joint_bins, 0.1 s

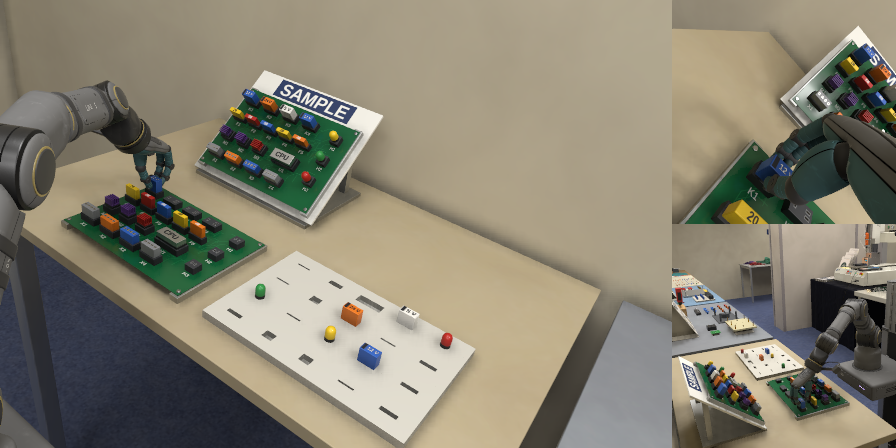R joints -34 41 3 64 -31 45 51, 584 313 30, 3 2 -100, 100 2 3, 10, tips 12 28 104, 19 51 105, 6 50 105. Torso joints 427. Base. Camera -52 -471 581, 74 43 -52, 57 -81 14

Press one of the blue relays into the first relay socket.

127 128 128 128 128 128 129 23 127 113 134 129 135 130 129 136 132 128 128 128 128
